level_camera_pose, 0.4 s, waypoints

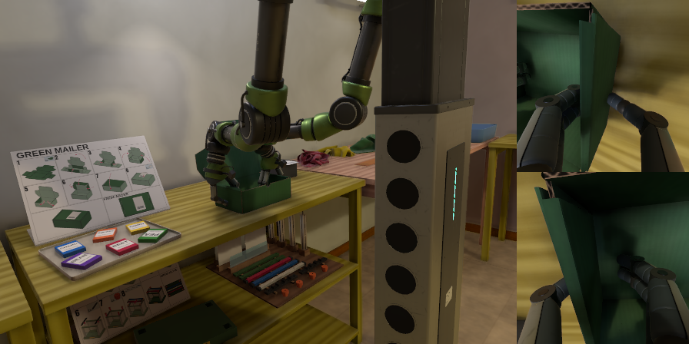R 35 350 1272, 3 100 3, -74 5 -67, 37, tips 0 -26 145, 12 28 148, -12 29 148. L -127 338 1129, 23 94 24, -70 33 -63, 15, tips 0 14 143, 12 -18 146, -12 -18 146. Base. Camera 373, -1 21 98, 100 7 0
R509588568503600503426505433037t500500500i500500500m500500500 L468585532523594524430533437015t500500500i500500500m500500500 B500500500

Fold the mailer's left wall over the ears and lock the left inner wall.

R509588568504600504426505433036t500501500i500501500m500497499 L468585531534589531434546441000t500483492i500514495m500518493
